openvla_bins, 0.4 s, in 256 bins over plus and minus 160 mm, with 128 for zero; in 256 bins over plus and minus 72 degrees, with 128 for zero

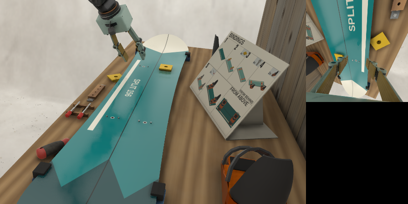R -90 -217 1301, 33 60 73, -92 4 39, 78. Base. Camera 483, 7 -89 -46

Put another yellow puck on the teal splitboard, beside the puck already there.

113 131 122 114 90 99 113 128 128 128
